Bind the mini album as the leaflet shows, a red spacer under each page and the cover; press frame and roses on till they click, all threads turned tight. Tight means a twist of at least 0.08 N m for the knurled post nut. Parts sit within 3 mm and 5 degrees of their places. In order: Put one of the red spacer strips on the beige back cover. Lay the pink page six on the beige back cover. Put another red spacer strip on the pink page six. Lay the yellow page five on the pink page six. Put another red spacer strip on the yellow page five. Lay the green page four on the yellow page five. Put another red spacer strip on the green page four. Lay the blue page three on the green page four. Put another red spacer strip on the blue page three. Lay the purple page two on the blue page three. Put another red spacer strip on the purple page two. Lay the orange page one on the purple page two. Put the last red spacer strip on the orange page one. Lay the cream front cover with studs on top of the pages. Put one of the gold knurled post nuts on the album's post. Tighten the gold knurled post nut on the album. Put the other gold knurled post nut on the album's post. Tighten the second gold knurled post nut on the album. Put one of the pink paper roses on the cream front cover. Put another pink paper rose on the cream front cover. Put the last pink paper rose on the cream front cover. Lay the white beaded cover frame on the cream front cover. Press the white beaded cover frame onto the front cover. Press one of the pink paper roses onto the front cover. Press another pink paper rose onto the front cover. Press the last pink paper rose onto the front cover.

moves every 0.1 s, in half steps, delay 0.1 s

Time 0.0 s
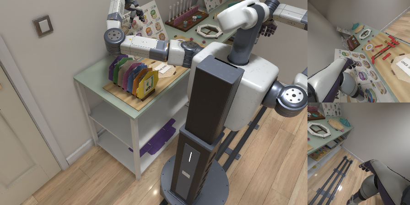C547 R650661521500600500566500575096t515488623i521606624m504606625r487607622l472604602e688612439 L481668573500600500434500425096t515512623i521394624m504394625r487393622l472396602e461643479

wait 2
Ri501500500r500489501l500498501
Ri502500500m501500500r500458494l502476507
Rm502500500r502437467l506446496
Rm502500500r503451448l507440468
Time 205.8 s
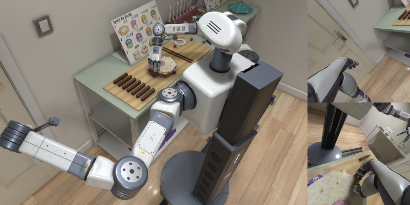C547 R512716523500600500477500403017t515528624i524560625m507559626r490540566l478539559e595662545 L399677360500600500557500418096t515512623i521394624m504394625r487393622l472396602e485652319

R502498500500612500500t502517495i498490496m499492496r500500497
R500498500500602500500r500500497l501501497e566442501
R500498500500588502500i498489496m500492496r500500497
R500498500500580502500t504516495i498490497m500492497r500500497l500500498
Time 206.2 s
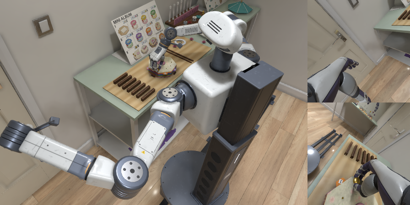C547 R513716523501600500419501441013t513531624i524559625m506559625r490540563l479540556e610655546 L399677360500600500557500418096t515512623i521394624m504394625r487393622l472396602e486652319

R500498498499574502500r500500497l500500498e510436491
R500498498498572500500e501454494
R500498498500572498500t504516495m500493497r500501497l500501498e498498500
R500500498500578498500e497534507
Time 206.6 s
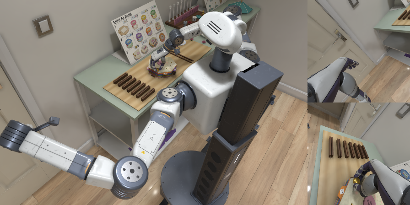C547 R513716523500600500400500494013t513531624i524559626m506559625r490540559l479540553e613644545 L399677360500600500557500418096t515512623i521394624m504394625r487393622l472396602e485652319

R500498500500588500500
R500498500500598502500t505516495i498489496r500501499l500501499
R498498499500608500500
R498498499500614500500e408504493
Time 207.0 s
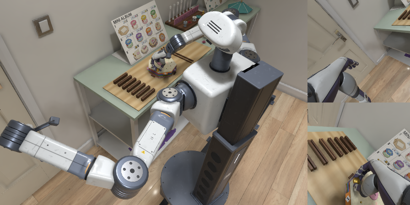C547 R513716523500600500410500543013t514531624i524559626m506559625r490541557l478541552e610648546 L399677361500600500557500418096t515512623i521394624m504394625r487393622l472396602e486652319

R498498499500616500500r499501499
R498498499502616500500e388504477
R498498499501614498500
R498498499499616496500e395484463
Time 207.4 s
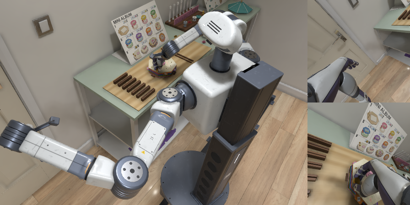C547 R513716523499600499464500593013t514531624i524558626m506559625r490542556l478542551e592650543 L399677360500600500557500418096t515512623i521394624m504394625r487393622l472396602e485653319

R498498499499616496500e399456454
R498498499500616498500e411448451
R500498498501616498500e423460452
R498498499500604498500t503509498i498494498m500497499e441468458
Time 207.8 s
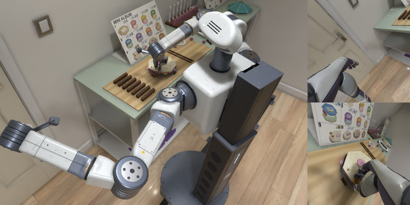C547 R513716523499600500547500588013t514531624i524558626m506559625r490542556l478542551e570643534 L399677360500600500557500418096t515512623i521394624m504394625r487393622l472396602e485652319

R498498499500574498500t500501500i500499500m500499500e460474468
R498498499498542499500t500498500i500502500m500502500
R500498498498518500500t501496500i500504500m500503500e492490492
Rt501494500i500509499m500507499r500499502l500499501
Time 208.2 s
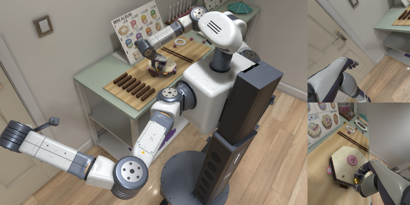C547 R512716523500600501580500560017t513529624i525561626m506561626r490542556l478542551e565639529 L399677360500600500558500418096t515512623i521394624m504394625r487393622l472396602e486652319

Rt501496500i499509499m500507499r500499504l501498503
R500500498t501499500i500505500m500505500l501497504
R500500500500494498500t501501500i500501500r500499506l501499505
R500500500500462498500i500499500m500500501
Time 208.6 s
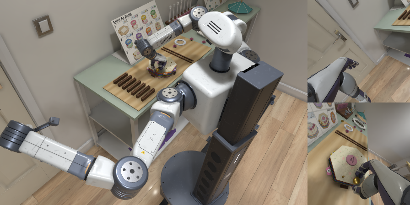C547 R512716523499600500581500558029t514525624i524569625m506568625r490541560l479540554e565639529 L399677360500600500558500418096t515512623i521394624m504394625r487393622l472396602e485652319

R500500500500422500500r500500504l500500503
R502500500500394500500r500500502e545468518
R502500500500386500500r500500502l500500502
R500500500500386500500e568468525
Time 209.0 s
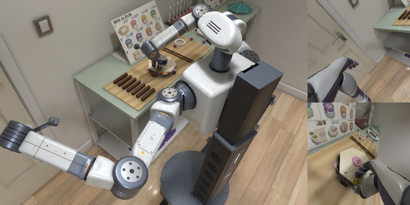C547 R512716523500600500549500587028t515525624i524568625m506568626r490540565l478539558e569635531 L399677360500600500557500418096t515512623i521394624m504394625r487393622l472396602e485652319

R500500500500386500500
R500498500500386500500e589478529
R502500500500388500500
R502498500498386500500e603496527
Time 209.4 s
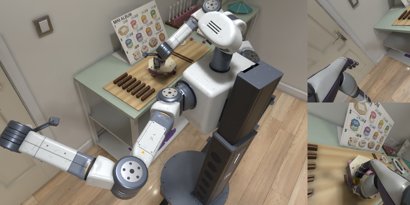C547 R512716523500600500475500597028t515525624i524568625m506568626r490540566l478539560e583630536 L399677360500600500557500418096t515512623i521394624m504394625r487393622l472396602e485652319

R502500500498388500500
R500500502499392502500e585496513
R500502502498398500500
R499500502500412500500e531468491
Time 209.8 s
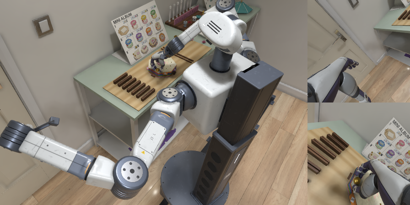C547 R513716523501600500415501553028t515525624i524568625m506568626r490540566l478539560e602630541 L399677360500600500557500418096t515512623i521394624m504394625r487393622l472396602e485652319

R499498502499432502500e507462484
R499498502499444502500e499472488
R497498503500450502500e510512506
R497500503500450500500e529560526
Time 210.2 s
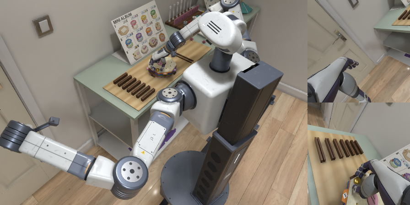C547 R513716523500600500400500501028t515525624i524568625m506568626r490540566l478539560e606625539 L399677360500600500558500418096t515512623i521394624m504394625r487393622l472396602e485652319

R499500502500444500500e535604537
R502500500500438500500e535622535
R502500500500432502500e520622526
R502500500500420500500e491624516
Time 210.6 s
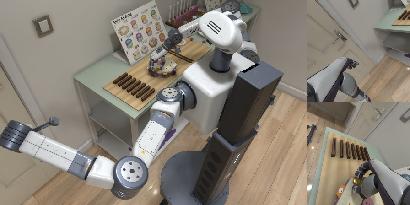C547 R512716523500600500405500469028t515525624i524568625m506568626r490540566l478539560e611640544 L399677360500600500557500418096t515512623i521394624m504394625r487393622l472396602e485652319

R500502502500404500500
R500502500500390500500
R498500500500384500500m501498499
R498498499500404500500t500504500i500496500m501494499
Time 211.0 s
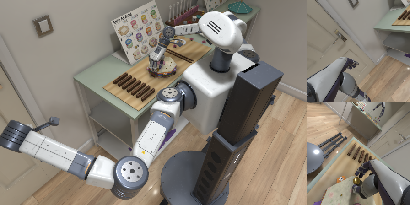C547 R513716523500600500440500420028t515525624i524568625m506568626r490540566l478539560e605659546 L399677360500600500557500418096t515512623i521394624m504394625r487393622l472396602e485652319

R498498499500434500500m500495500e436504488
R500500500500466500500t500504500i500496500m500496500
R500500502502486500500t500504500i500496500m500496500
Rt500499500i500496500m500495500
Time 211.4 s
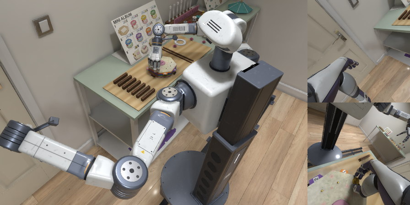C547 R512715523500600499484499401020t515528624i524564625m506563625r490540566l478539560e593662544 L399677360500600500558500418096t515512623i521394624m504394625r487393622l472396602e486651319

Ri500495500m500501500
R500500500500528500500i500497500m500501500
R500502500500568500500t501508498i499498499m500496498r500500499l501500499e560490513
R502500501500602500500t501513497i499496498m499493498r500500497l501500497
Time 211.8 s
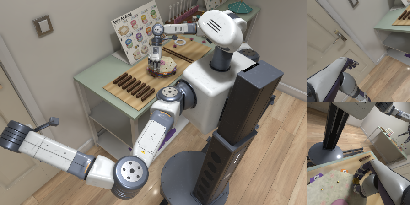C547 R512716523500600500481500402019t515528624i524560626m507562625r490540566l478539560e593662544 L399677360500600500558500418096t515512623i521394624m504394625r487393622l472396602e486652319

R502500501500612500500
R500498500500606502500t502511497i499494498r500500497l501500497e573452504
R500498498500594502500t503512497i498493498m500493497r500500497
R500498498500584502500t503514496i498492498m500493497l500500498e532430495
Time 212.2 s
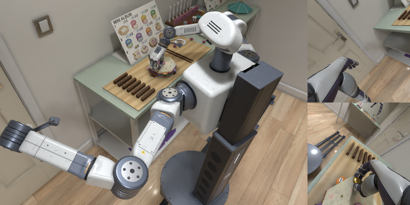C547 R512716524501600500423501436014t514531624i524561625m506560625r490540563l479539556e609657546 L399677360500600500557500418096t515512623i521394624m504394625r487393622l472396602e485652319

R500498498499576502500t503516495i498492497m500492496r500500497l500500498
R500498498498572500500l500500498
R500498498500570500500t503512497i499494498m500495498r500501497l500501498e500484498
R500498498500574498500l500501498e497528505
